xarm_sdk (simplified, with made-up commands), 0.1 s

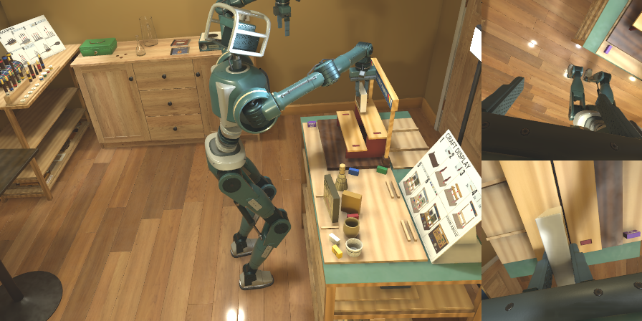R 586 -37 1058, 3 -1 -100, -97 25 -3, 26. L 332 334 1273, 0 0 -100, 0 -100 0, 110. Base. Camera -252 -1645 2014, 12 80 -59, 97 -21 -9
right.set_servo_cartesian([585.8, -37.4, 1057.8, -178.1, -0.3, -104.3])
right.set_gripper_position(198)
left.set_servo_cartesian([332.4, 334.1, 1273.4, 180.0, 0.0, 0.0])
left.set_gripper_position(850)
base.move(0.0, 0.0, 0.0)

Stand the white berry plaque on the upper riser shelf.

right.set_servo_cartesian([585.4, -38.8, 1054.8, -178.2, -0.2, -104.2])
right.set_gripper_position(138)
base.move(0.2, 0.1, 0.0)
